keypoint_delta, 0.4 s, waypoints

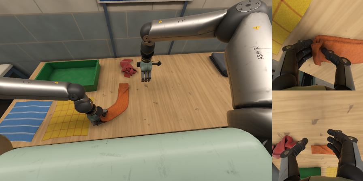R 63 505 452, 1 100 0, 11 0 -99, 55, tips 0 -37 145, 23 36 147, 0 35 147, -23 36 147. L -239 633 183, 3 100 3, 75 -4 66, 25, tips 0 20 142, 23 -23 145, 0 -23 145, -23 -23 145. Base. Head -5 57. Camera 650, 0 84 54, 100 0 0

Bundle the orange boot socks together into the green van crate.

R500500500500500505500500496t500500500i500500500m500500500r500499500 L503501503491501491510500508t500493500i500507500m500507500r500507500 B500500500 E501500
